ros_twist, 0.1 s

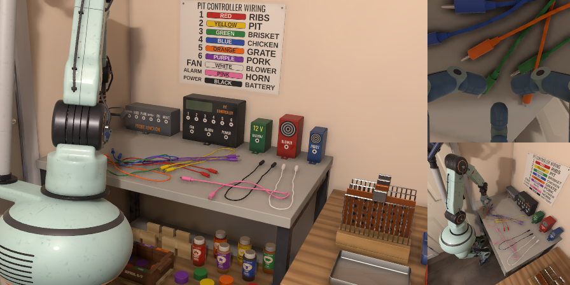R 268 200 44, -6 1 -100, -100 6 6, 27, tips 0 -21 133, 18 11 132, -18 11 132. Base. Camera -883 -749 529, 87 39 -30, 42 -91 4

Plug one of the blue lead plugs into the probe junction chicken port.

twist: {linear: {x: 0.098, y: -0.009, z: -0.014}, angular: {x: 0.03, y: 0.08, z: -1.12}}
gripper: {position: 0.027}
thumb: {thumb_x: 0.000, thumb_y: 0.000, thumb_z: 0.000}
index: {index_x: 0.000, index_y: 0.000, index_z: 0.000}
middle: {middle_x: 0.000, middle_y: 0.000, middle_z: 0.000}
cmd_vel: {linear: {x: 0.000, y: 0.000}, angular: {z: 0.00}}
